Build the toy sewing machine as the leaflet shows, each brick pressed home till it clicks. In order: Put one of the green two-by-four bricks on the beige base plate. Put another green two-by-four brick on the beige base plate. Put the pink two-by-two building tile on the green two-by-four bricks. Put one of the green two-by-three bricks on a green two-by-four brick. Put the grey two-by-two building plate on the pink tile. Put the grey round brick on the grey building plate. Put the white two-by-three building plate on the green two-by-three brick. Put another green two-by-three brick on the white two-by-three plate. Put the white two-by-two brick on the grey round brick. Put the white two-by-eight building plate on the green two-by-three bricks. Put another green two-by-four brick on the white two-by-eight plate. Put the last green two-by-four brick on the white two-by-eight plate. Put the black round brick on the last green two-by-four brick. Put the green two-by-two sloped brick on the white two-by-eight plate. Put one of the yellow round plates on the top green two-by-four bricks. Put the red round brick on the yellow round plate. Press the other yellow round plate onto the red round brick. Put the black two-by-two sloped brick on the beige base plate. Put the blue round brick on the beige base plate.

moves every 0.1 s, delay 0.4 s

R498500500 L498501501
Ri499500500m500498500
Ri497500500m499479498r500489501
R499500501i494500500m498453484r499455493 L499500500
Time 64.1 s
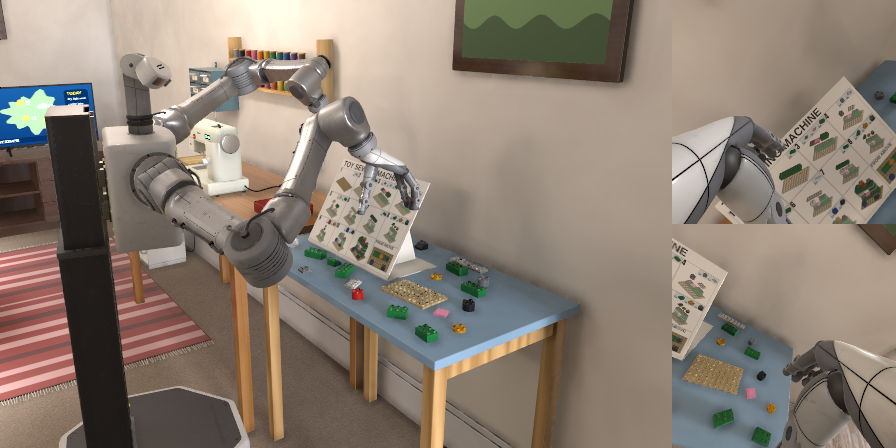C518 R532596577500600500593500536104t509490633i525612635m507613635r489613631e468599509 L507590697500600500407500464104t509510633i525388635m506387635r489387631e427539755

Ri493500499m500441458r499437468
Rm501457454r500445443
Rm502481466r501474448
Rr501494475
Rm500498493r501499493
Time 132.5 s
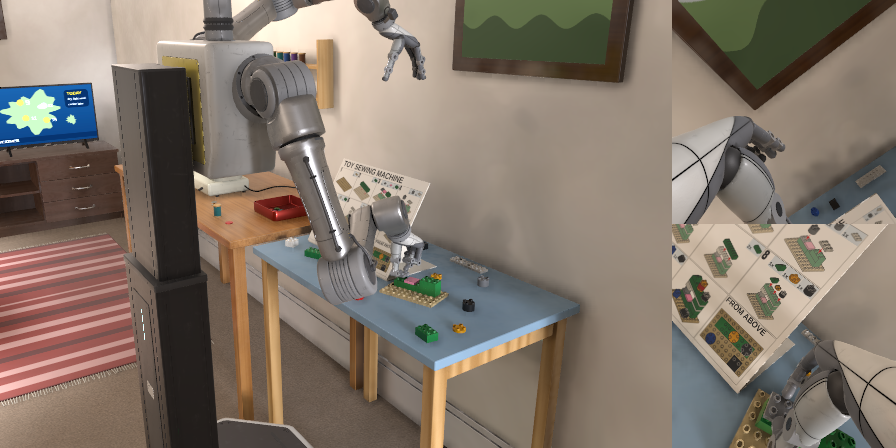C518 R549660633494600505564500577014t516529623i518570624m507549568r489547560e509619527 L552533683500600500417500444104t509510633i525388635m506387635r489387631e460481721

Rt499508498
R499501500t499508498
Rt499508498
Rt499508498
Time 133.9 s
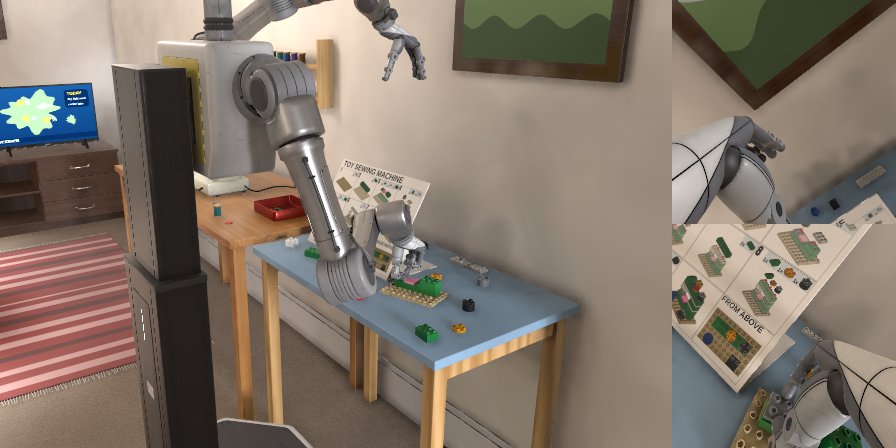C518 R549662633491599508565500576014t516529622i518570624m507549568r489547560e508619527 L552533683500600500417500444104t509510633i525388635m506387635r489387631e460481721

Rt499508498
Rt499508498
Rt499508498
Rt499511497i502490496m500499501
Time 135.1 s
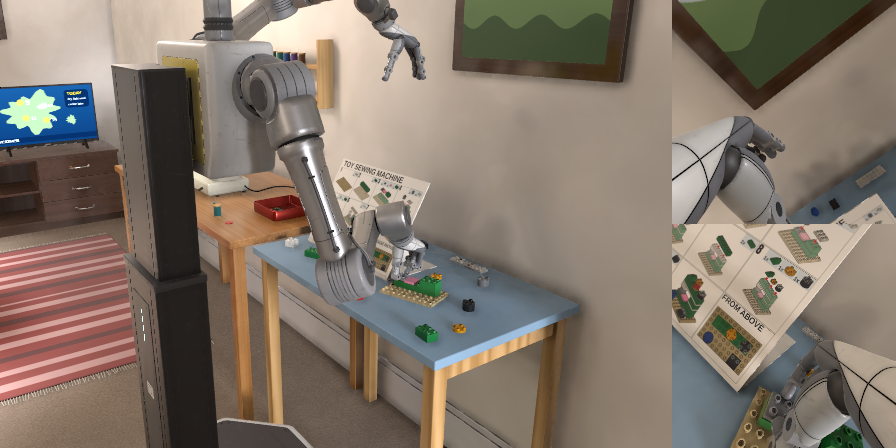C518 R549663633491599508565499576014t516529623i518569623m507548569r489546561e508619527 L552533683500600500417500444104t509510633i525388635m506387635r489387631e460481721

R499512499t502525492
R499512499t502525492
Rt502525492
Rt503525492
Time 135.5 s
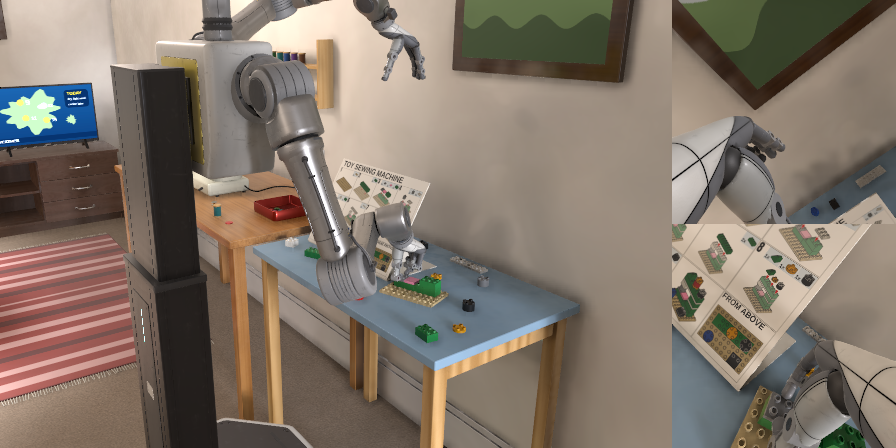C518 R549664633492599509565499576015t516528622i518569623m507549568r489547560e509619526 L551533683500600500417500444104t509510633i525388635m506387635r489387631e460482721

Rt502519495i503483493
R499508499t501507499i501494498
R499504499t500499500i500501500
R499501500
R499498500t500499500
R499491500t500499500i500502500
R502484499500500499500t499497500i499504500m500500501r500499501
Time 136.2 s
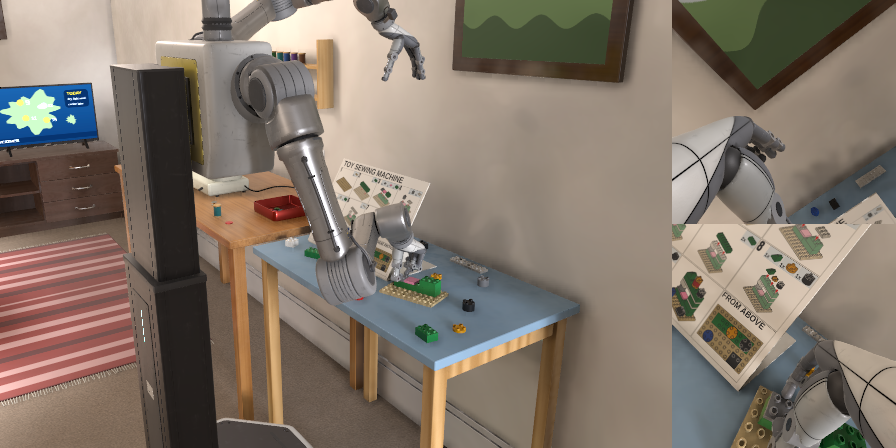C518 R549664633491599508565499576015t516528621i519569623m507549568r489547560e509619527 L551533683500600500417500444104t509510633i525388635m506387635r489387631e461482721

R511481500t499493501i499509501m500499506r500498505
R523483502499501499500t499493501i498510501m500498508r500499506
R538487504498501498500m500498508r500499506
R550493504498501498500t500498500i499504500m500500506r500499506
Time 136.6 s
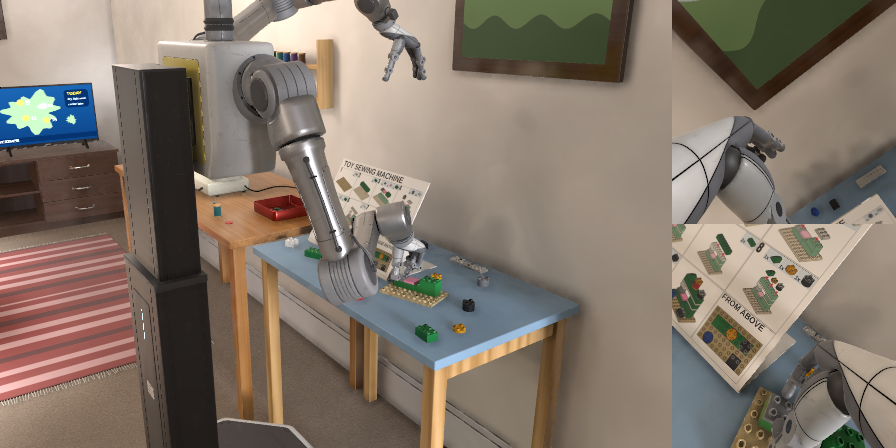C518 R550662633491599508565500576017t516527621i519570623m507549568r489547560e509619527 L552533683500600500417500444104t509510633i525388635m506387635r489387631e460482721

R557497504498501498500m500500504
R558499504498501497500r500499503
R559499504498501497500
R558500504498501497500m500500501
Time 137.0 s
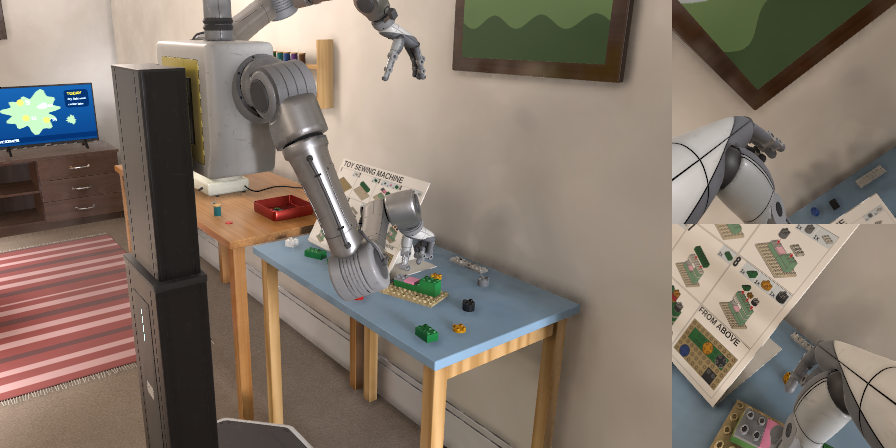C518 R558655634493600507566500575028t515520622i517580623m507547576r489545566e516616529 L552533683500600500417500444104t509510633i525388635m506387635r489387631e460481721

R554502504498501497500r500500501
R546505503498501497500
R536508502
R526511502499501498500
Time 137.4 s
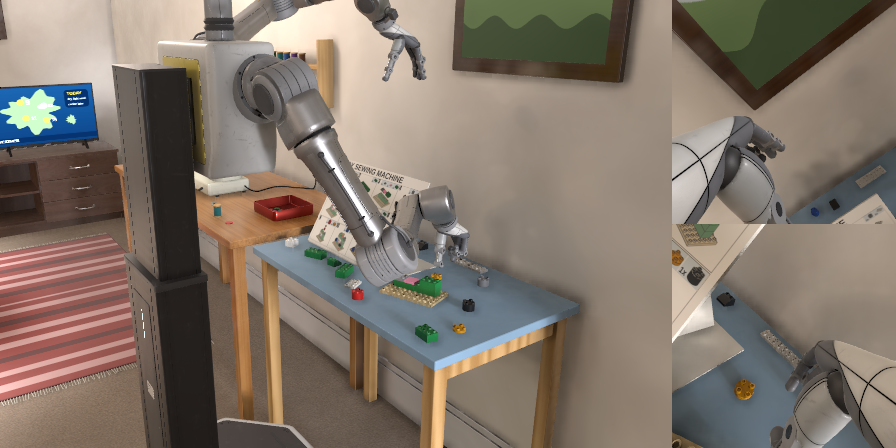C518 R582655636496600504566500575029t515519622i516582623m507547579r489544571e530610535 L552533683500600500417500444104t509510633i525388635m506387635r489387631e460481721

R513513501
R504513501
R499509500
R499504499500500499500
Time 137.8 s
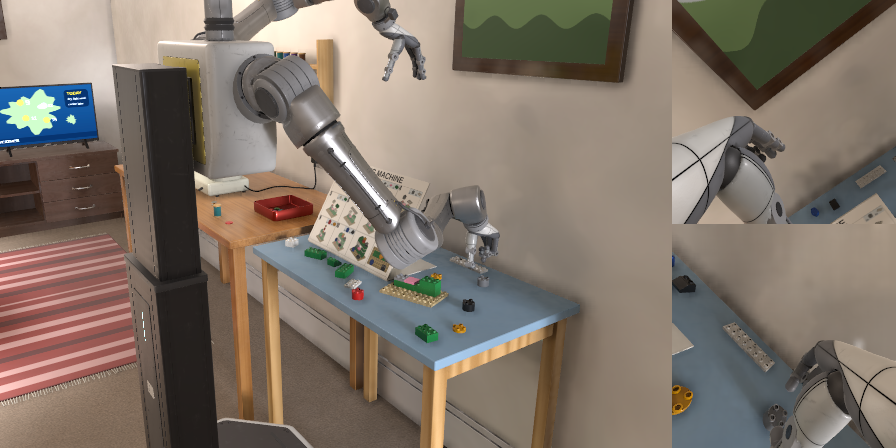C518 R602656637498600501567501574029t515519622i516582623m507547580r489544571e540604543 L552533683500600500417500444104t509510633i525388635m506387635r489387631e460481721

hold
hold
R498507500t500501500i500498500
R498514500499500499500t501504500i501495500
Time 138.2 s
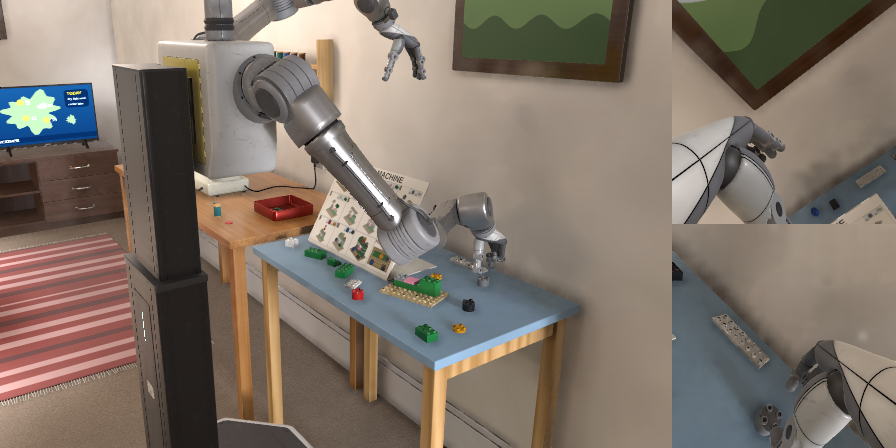C518 R606661638499600500568500574029t515519622i516582623m507547580r489544571e540604546 L552533683500600500417500444104t509510633i525388635m506387635r489387631e460481721

R498518500
R499516500t501504500i501495500
R499513500t500504500i500495500
R499510499t500504500i500495500
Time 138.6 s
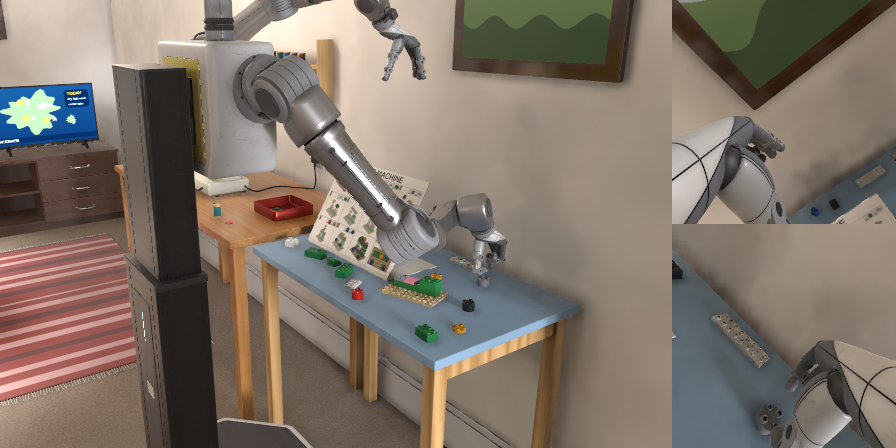C518 R606661637500600501568500574029t515519622i516581623m507547580r489544571e540604546 L552533683500600500417500444104t509510633i525388635m506387635r489387631e460481721

Rt500504500i500495500
Rt501504500i501495500
Rt500499500i500499500
Rt500508498i501492497m500500499r500500498
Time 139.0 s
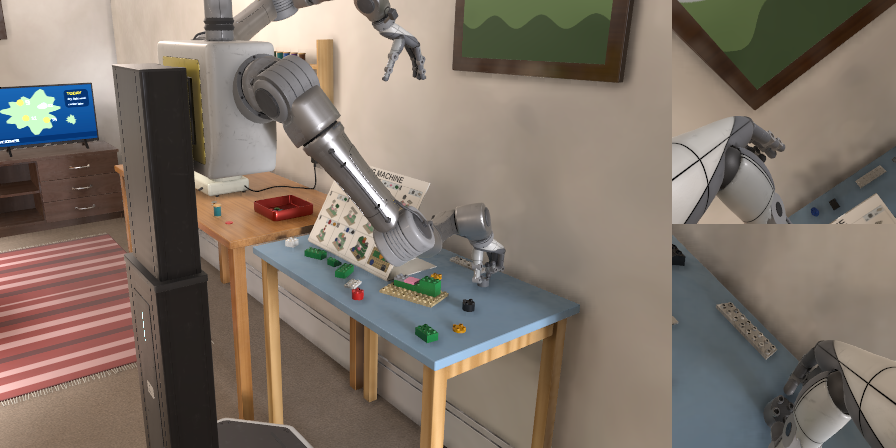C518 R606668637500600499568500574021t515524622i518575623m507547580r489544571e538605548 L552533683500600500417500444104t509510633i525388635m506387635r489387631e460481721

Rt502517495i503484492m500500496r500500497
Rt502524492i504478489r500500497
Rt502522493m500500497r500500497
Rt502523493m500500497r500500497
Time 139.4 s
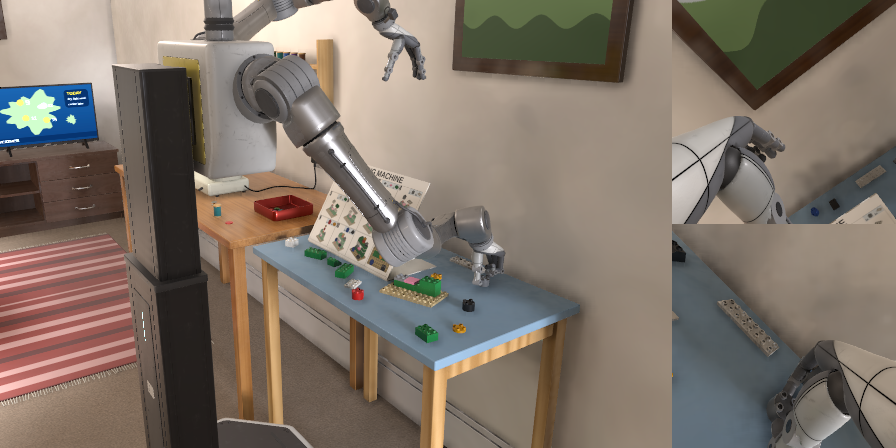C518 R606669637500600500568500574017t516527622i518572624m507547580r489544571e538606548 L552533683500600500417500444104t509510633i525388635m506387635r489387631e460481721

R499500501t502522493i504479490m500500497r500500497
Rt502522493m500500497r500500497
Rt502522493m500500497r500501497
Rt502522493m500500497r500501497
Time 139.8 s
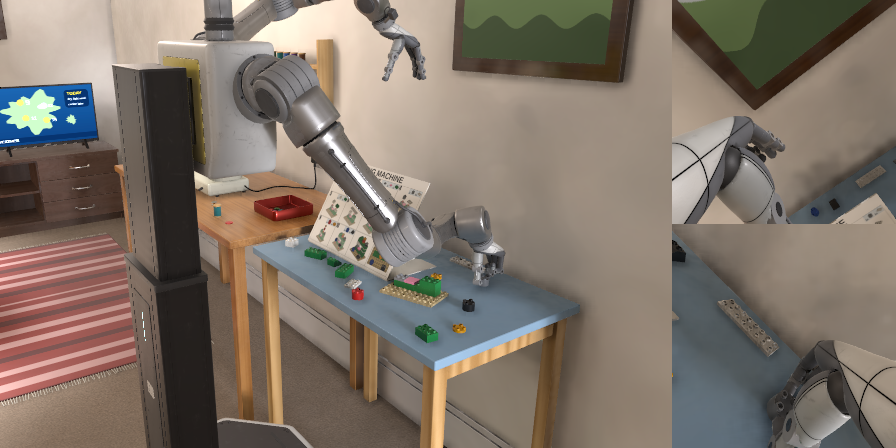C518 R606669637500600500568500574014t516529621i518570623m507547576r489544568e538606548 L552533683500600500417500444104t509510633i525388635m506387635r489387631e460481721

Rt502522493m500500497r500501497
Rt502522493m500500497
R499496500t502522493m500501498r500501498
R499489500t502522493m500501498
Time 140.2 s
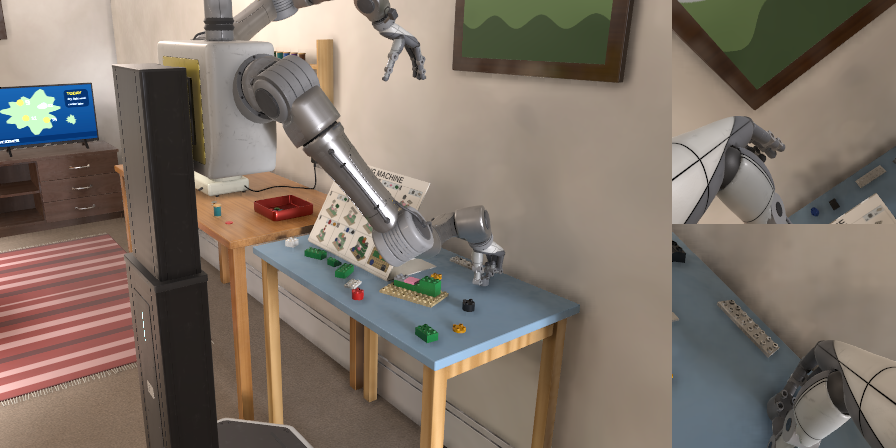C518 R606669638500600500568500574013t516529621i518570623m507547573r489544564e538606548 L552533683500600500417500444104t509510633i525388635m506387635r489387631e460481721

R496483499500499500500t502522493m500501499r500502499e507494493
R489482498t502522493e505496489
R478483497500499500500t502522493
R465485497500499500500t502522493
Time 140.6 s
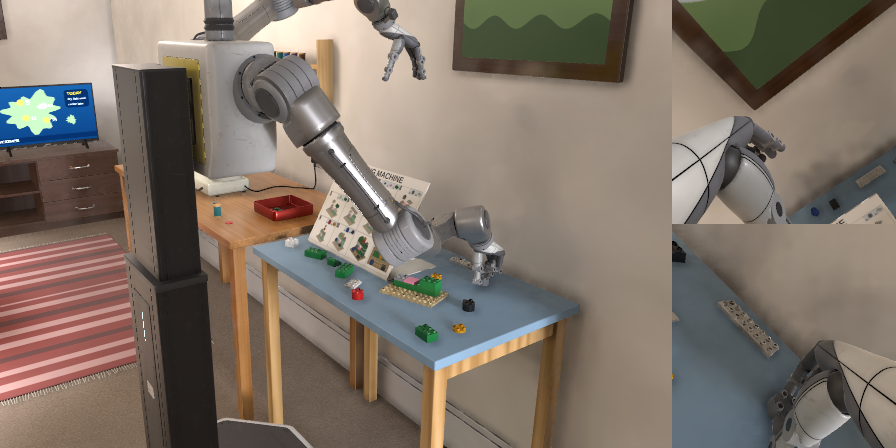C518 R606669638500600500568500574014t516529621i518570623m507547569r489545561e538606548 L552533683500600500417500444104t509510633i525388635m506387635r489387631e460481721

R455487496500498500500t502522493
R447489496t502522493
R444490496500498501500t502522493
R443491496500497501500t502522493
